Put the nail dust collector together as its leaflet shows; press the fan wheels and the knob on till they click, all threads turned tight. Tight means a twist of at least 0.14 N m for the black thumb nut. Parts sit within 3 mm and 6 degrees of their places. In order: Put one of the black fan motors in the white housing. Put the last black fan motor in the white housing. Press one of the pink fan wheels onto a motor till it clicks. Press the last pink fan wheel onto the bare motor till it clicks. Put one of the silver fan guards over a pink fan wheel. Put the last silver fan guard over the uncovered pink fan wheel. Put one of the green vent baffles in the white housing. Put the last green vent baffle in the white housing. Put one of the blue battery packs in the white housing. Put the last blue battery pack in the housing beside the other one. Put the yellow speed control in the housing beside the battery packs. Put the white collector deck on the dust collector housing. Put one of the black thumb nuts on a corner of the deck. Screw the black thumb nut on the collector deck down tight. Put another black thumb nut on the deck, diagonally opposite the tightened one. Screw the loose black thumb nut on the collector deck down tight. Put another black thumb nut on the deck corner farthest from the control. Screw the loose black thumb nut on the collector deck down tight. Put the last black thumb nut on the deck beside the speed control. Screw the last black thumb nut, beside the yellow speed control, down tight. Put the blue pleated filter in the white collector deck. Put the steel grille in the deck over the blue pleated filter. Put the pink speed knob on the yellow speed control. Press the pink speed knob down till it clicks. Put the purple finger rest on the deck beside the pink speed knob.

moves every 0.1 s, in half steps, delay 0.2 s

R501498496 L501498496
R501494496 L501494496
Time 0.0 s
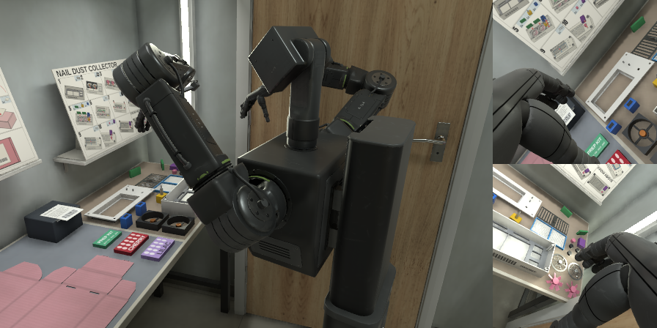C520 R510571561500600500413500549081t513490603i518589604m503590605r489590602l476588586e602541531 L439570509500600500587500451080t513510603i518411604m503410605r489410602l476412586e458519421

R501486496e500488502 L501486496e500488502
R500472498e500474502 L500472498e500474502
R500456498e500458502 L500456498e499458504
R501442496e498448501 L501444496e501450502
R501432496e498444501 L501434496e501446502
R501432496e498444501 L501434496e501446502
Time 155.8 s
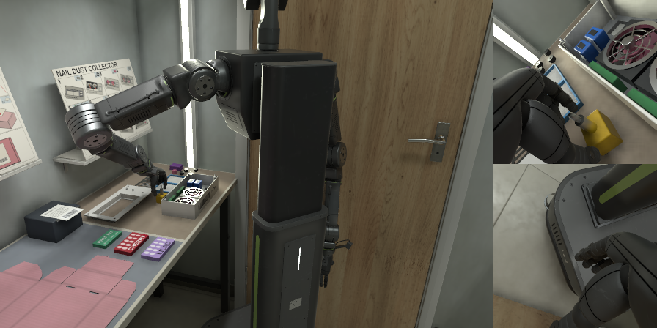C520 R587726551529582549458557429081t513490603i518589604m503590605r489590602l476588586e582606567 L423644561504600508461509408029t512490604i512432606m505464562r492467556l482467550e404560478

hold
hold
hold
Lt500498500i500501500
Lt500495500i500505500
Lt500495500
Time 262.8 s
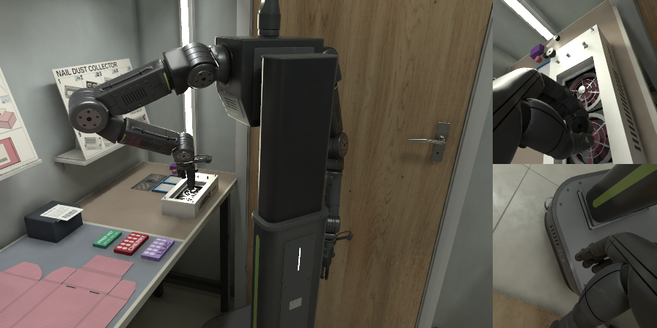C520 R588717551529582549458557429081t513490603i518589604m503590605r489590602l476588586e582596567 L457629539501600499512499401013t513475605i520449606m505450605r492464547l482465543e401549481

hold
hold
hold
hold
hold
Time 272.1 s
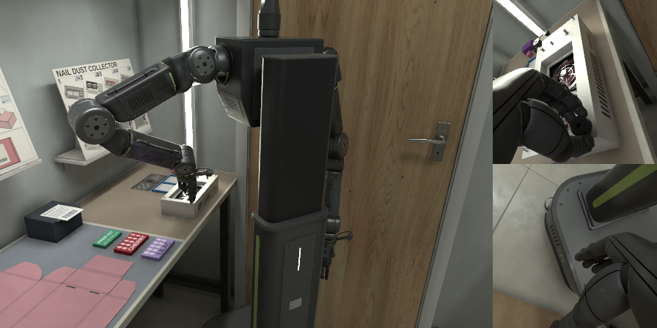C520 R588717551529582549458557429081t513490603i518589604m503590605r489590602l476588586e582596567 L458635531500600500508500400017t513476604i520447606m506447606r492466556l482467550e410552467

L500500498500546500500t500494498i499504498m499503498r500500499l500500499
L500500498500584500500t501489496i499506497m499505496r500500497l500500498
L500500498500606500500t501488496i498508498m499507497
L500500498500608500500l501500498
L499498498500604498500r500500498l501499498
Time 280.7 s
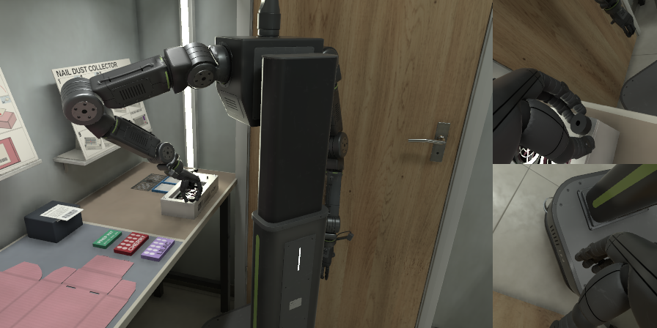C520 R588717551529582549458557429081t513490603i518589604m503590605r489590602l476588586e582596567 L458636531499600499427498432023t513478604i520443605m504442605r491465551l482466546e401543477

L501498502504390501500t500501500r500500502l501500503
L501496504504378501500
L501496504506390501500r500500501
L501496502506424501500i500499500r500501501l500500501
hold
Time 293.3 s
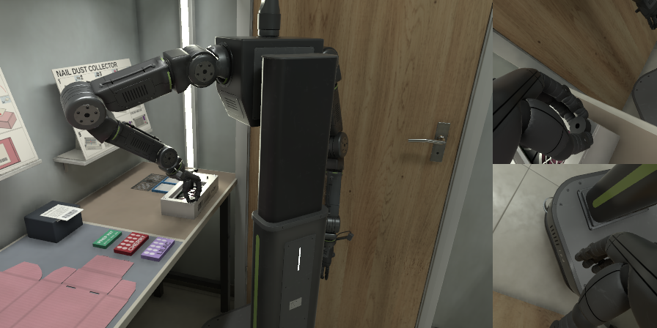C520 R588717551529582549458557429081t513490603i518589604m503590605r489590602l476588586e582596567 L458636531499600500423499436013t513474604i521449606m506448605r492467551l482467546e402544476

L500498500499624498500
L500498500499632498500e488532588
L500498500499634498500t501489497i498509497r500499499l500499499
L500498502498634500500
L500498502498634500500
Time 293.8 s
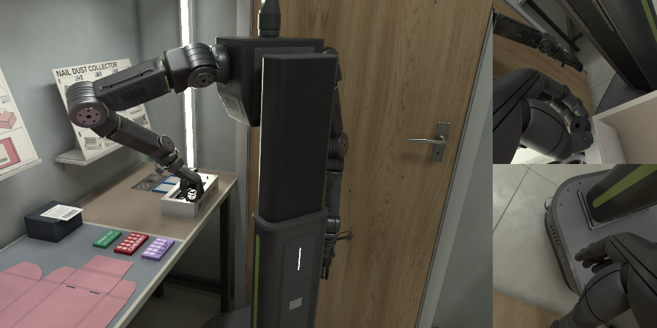C520 R588717551529582549458557429081t513490603i518589604m503590605r489590602l476588586e582596567 L458636531500600501401500516013t513474604i520449606m506448605r492466549l482466544e399548491

L500498502498634501500i499508497r499499499e509532622
L500498502498610501500e509516614
L498498501498570501500
hold
L500498502500512502500
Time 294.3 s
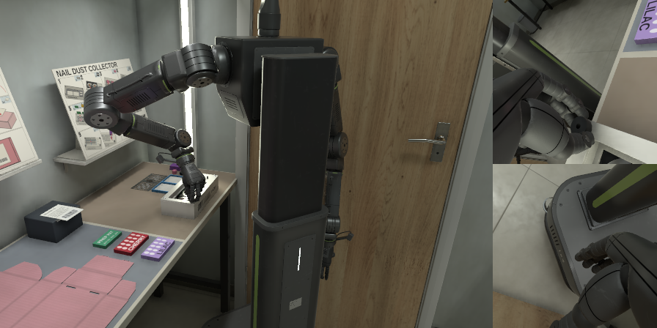C520 R587717551529582549458557429081t513490603i518589604m503590605r489590602l476588586e582596567 L458636531501600500445500584013t514474604i521449605m506448605r491465548l482465543e400554512

hold
hold
L500498500500498502500t500491497i498505498m499505498r500499499
L500498500500490500500t500497499i499502499m500502499r500499500
L500500500500454500500t500501500i500499500m500499500r500501500
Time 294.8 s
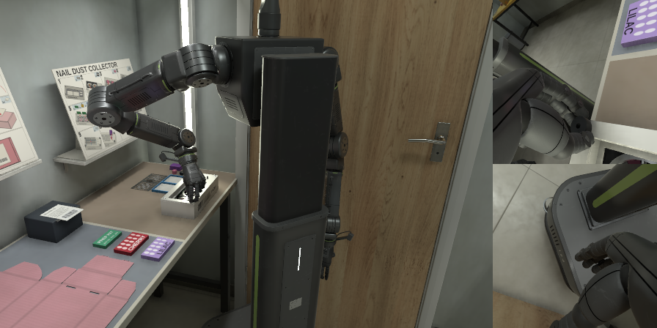C520 R588717551529582549458557429081t513490603i518589604m503590605r489590602l476588586e582596567 L458636531500600500449500586013t514474604i521449605m505448605r491465547l482465543e400554514

L500500498500414500500t500502500r500501500
L500500498500384500500t500502500i500499500m500499500
L499498498500370500500t500503500i500498500m500498500
L499498498500366500500t500503500i500496500m500497500
L500498498500366500500t500502500
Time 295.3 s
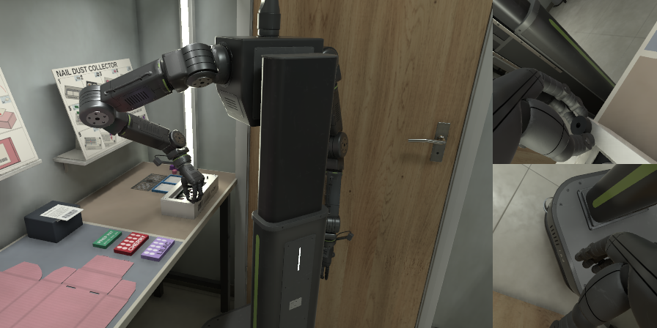C520 R587717551529582549458557429081t513490603i518589604m503590605r489590602l476588586e582596567 L458636531500600500411500545018t514477604i521446605m505445606r491465547l482465543e398550500

L500500498502366500500i500497500r500500502l500500501
L500498498502368500500r500500503l501502502
L503498497502378499500i499499500l500502504
L507496498503392497500t499500501r500501505l500501503
L509496498503402497500l500500502
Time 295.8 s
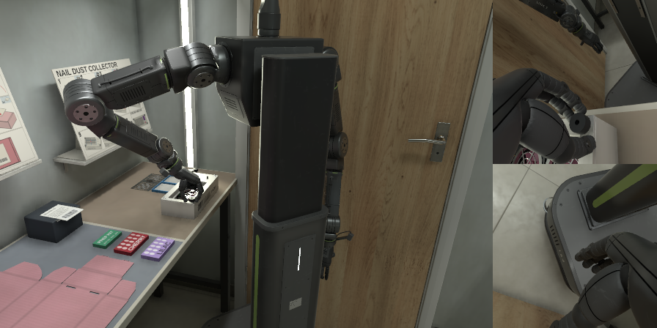C520 R588717551529582549458557429081t513490603i518589604m503590605r489590602l476588586e582596567 L457636531498600499411498454023t514479604i521442606m505443606r491466550l482467545e400544481

L507496498502402499500t499500500l500500501
L504496501502398499500r500500502l501501502e544524431
L501496502504388501500
L501496504504376501500
L500496502503394503500l500500501
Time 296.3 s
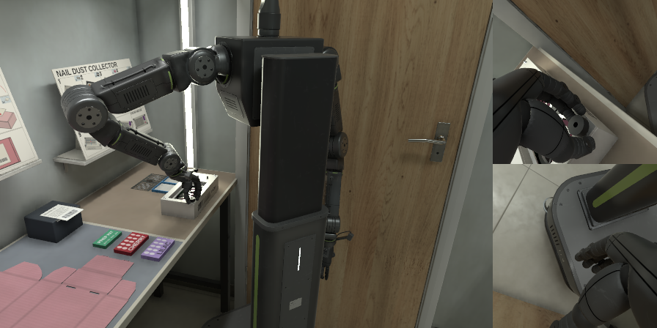C520 R588717551529582549458557429081t513490603i518589604m503590605r489590602l476588586e582596567 L458636531501600498464498407024t513479604i520442605m505442606r492467555l482468548e407547467

L500496502503432503500
L500498502503468503500
Ll500500501
hold
L500500500
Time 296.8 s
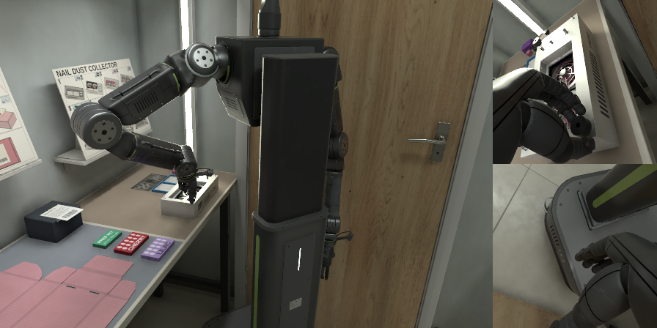C520 R588717551529582549458557429081t513490603i518589604m503590605r489590602l476588586e582596567 L458635531500600500510500401024t513479604i520442605m505443606r492466555l482468549e415554461

hold
Lt500497500i500504500m500504500
L500500500500504500500t500495500i500506500m500506500
L500500500500506500500m500506500
L500500500500506500500t500496500i500506500m500501499
L500500500500506500500t500499500i500502500m500503499
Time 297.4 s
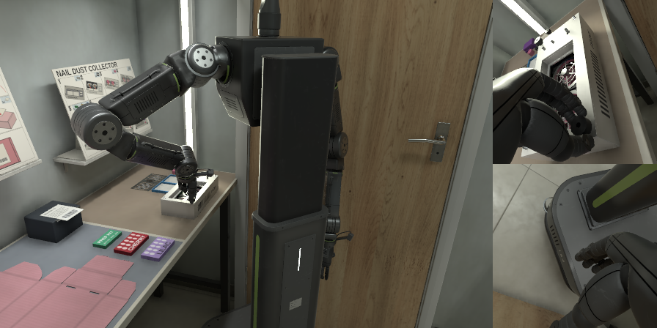C520 R588717551529582549458557429081t513490603i518589604m503590605r489590602l476588586e582596567 L458635531500600500509500400016t513475604i520446606m506446606r492466555l482468550e415553461

L500500498500508500500t500495499i499504499m500505498l500499499
L500500498500516500500t501490497i499505498m499507498r500500498l501500498
L502500499500552500500
L502500499500586500500i499506498r500500497l501499498
L500500498498606500500t500490497i499506498m500507497l501500498
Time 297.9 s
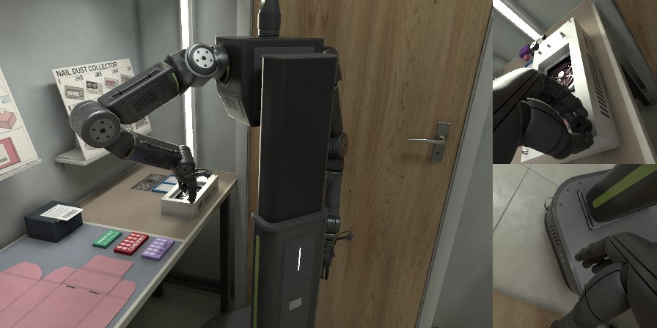C520 R588717551529582549458557429081t513490603i518589604m503590605r489590602l476588586e582596567 L458636531500600500497500400013t513474604i520448606m505447606r492467554l482467548e413551462

L499500498498608500500t500489497r500500498
L498498500500602498500i499506498m500508497r500500498l500500498
L498498501502596499500t501489496r500500498l500500498
L496498501502592499500r500500498
L498498501500598500500r500500498l500499498
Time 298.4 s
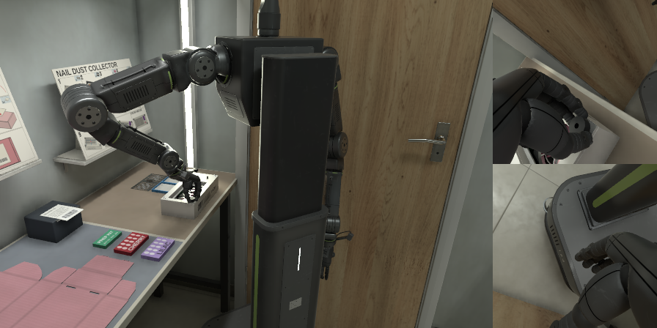C520 R588717551529582549458557429081t513490603i518589604m503590605r489590602l476588586e582596567 L458636531499600500430499428013t513473604i520449605m504447606r492467551l482467545e403544473

L498498500499612498500
L500498500499624498500t498490497i498508498r500499498
L502498500499632496500
L502498500499634498500e494540597
L502498500498634500500
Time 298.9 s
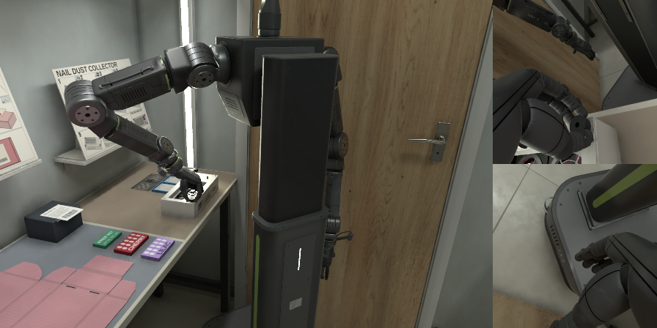C520 R588717551529582549458557429081t513490603i518589604m503590605r489590602l476588586e582596567 L458636531499600501400499499013t514473604i520448606m504447606r492466548l482466544e399547487

L500498502498634501500
L501498502498634501500e511536620
L500498502498608501500e510520608
L500498502498566501500
Lt497488496i500506498m501506497r500499499l500499499
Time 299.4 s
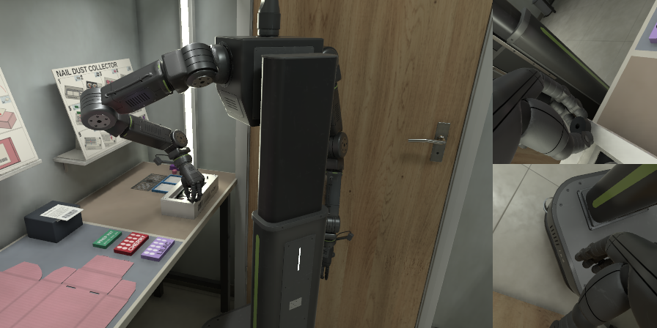C520 R587717551529582549458557429081t513490603i518589604m503590605r489590602l476588586e582596567 L458636531501600501439500579013t514474604i519449605m504448606r492466548l482466543e400554509

L500498500500510502500
hold
Lt498493498i499503499m500506498r499499500
Lt499495498i499502499m500505498
L502498500500498500500t500499500i500501500m500502500r500499500e499494506
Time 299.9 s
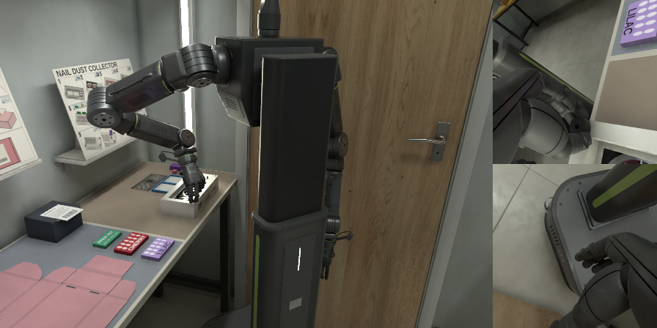C520 R587717551529582549458557429081t513490603i518589604m503590605r489590602l476588586e582596567 L458636531500600500450500586013t511473604i520449605m506446606r492465547l482465543e400554513

L502498500500486500500t501500500i501500500m500499500r501501500e496490499
L502498499500450500500t500501500i500499500
L500500498500410500500t500502500i500498500m500498500
L501500496500382500500t500503500i499498500
L499500498500370500500t500503500i499496500m500497500
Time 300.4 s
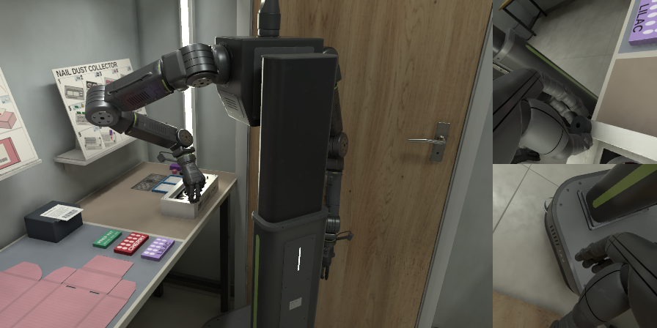C520 R588717551529582549458557429081t513490603i518589604m503590605r489590602l476588586e582596567 L458636531500600500431500573017t512475604i521447606m506445606r492465547l482465543e399552509

L500498498500366500500t500502500
L499498498500366500500i500497500m500498499r500501502l500502502
L500498498502366500500t501501500m500500499r499501505l500502505
L501500496502368500500r499501504l500501503
L503498497502380499500l500500502
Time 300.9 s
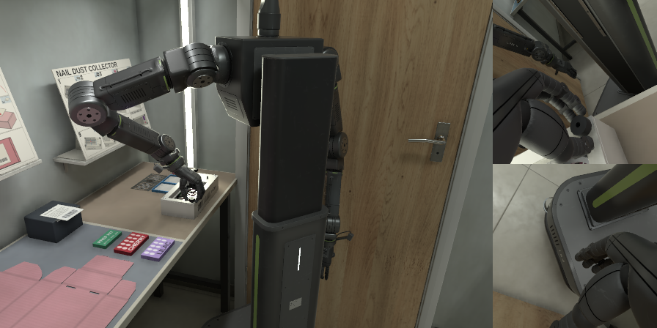C520 R587717551529582549458557429081t513490603i518589604m503590605r489590602l476588586e582596567 L457636531499600499401499487023t512478604i520442606m506442606r492466549l482467545e398545487

L505496497503394497500r500499503l500500503
L507496498503402497500r500499503
L507496498502402499500
L504496501504396501500r500500502
L501496502504386501500l501500501
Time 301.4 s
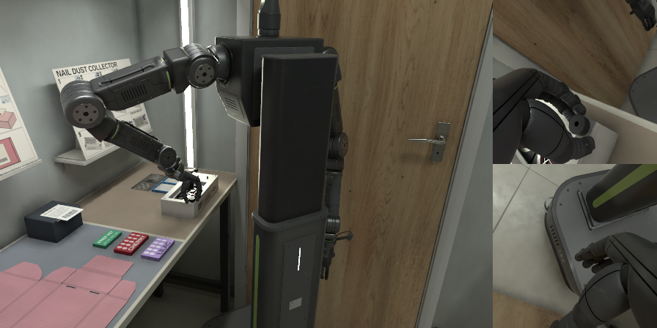C520 R587717551529582549458557429081t513490603i518589604m503590605r489590602l476588586e582596567 L458636530500600498439498421024t513479604i520442606m506442605r492466554l482467549e403544473

L501496504506378501500
L499496504506398501500
hold
L500498502501472502500
hold
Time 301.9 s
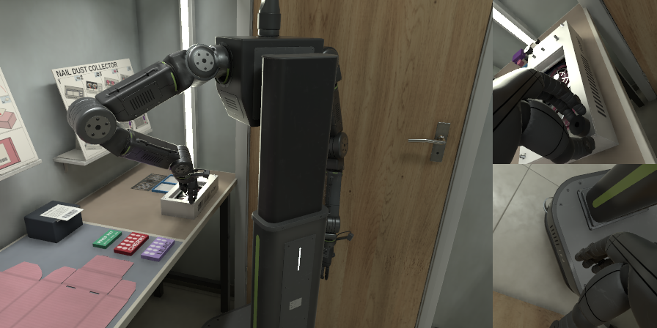C520 R588717551529582549458557429081t513490603i518589604m503590605r489590602l476588586e582596567 L458636531501600500507500400024t513479604i520442606m506442605r492466555l482467550e412552463

hold
hold
L502500500500502500500t500497500i500506499m500504500
L502500500500504500500t500496500m500505500
L500500500500506500500t500496500i500506500m500505500
L500500500500508500500t500496500i499500500m500505500
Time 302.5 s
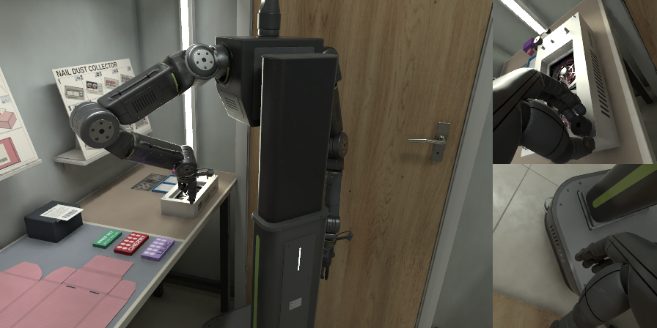C520 R588717551529582549458557429081t513490603i518589604m503590605r489590602l476588586e582596567 L458636531500600500510500400020t513478604i520445605m506444605r492466555l482467550e413553463

L500500500500508500500t500499500m499500500
L500500498500514500500t500496499i499503499m499503499
L500500498500546500500t501492498i499506499m499504498r500500497l500500498
L500500500500584500500t500494498
L500500500500604500500t500493498m500505498
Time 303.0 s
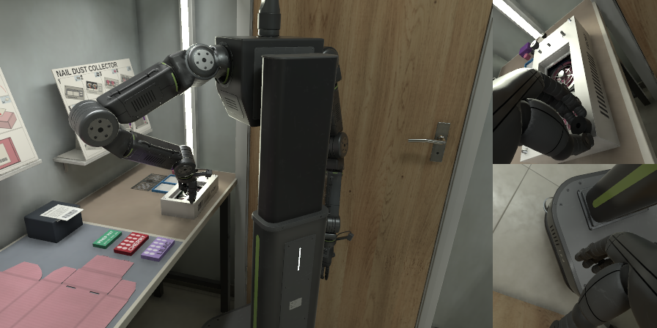C520 R588717551529582549458557429081t513490603i518589604m503590605r489590602l476588586e582596567 L458636531500600500502500400015t513475604i520446605m505447606r492466555l482467550e411551464

L498500500500608500500t500492498i500506498r500500498l501500498
L498498500500602498500t500490497m501506498r500500498
L498498500502596499500i499506498r500500498l501500498
L498498501500592498500m500507497r500500498l500500498
L498498501500598498500t501490497r500500498
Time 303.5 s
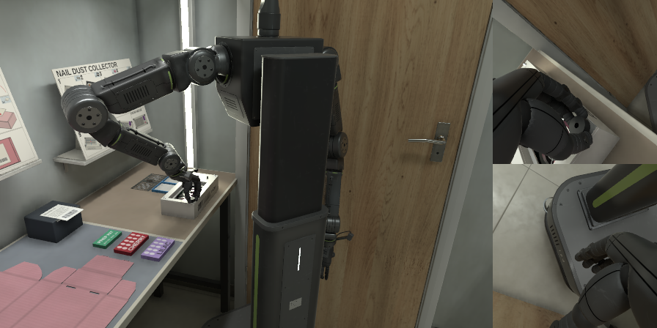C520 R587717551529582549458557429081t513490603i518589604m503590605r489590602l476588586e582596567 L458636531499600499437499423013t512473604i520448605m505447605r492466551l483467547e403544474

L498498501500612498500r500500498l500500498
L500498500500624498500
L502498500499630498500
L502498500499634498500t499491497r500499499l500499499
L502498500499634498500
